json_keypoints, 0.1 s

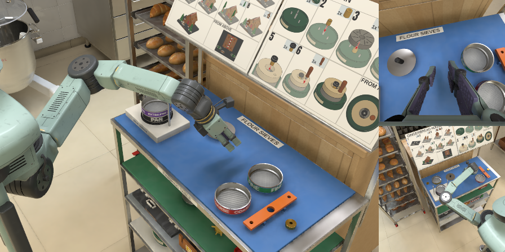R 729 -286 107, 51 -23 -83, -43 -90 -1, 28. Camera -110 -838 962, 59 50 -63, 65 -76 0
{"arm": {"points": [667.3, -258.0, 205.9, 739.1, -264.1, 107.0, 718.6, -307.5, 106.4]}}

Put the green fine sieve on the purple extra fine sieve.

{"arm": {"points": [686.9, -300.0, 195.3, 757.7, -316.8, 96.9, 731.3, -356.9, 96.4]}}
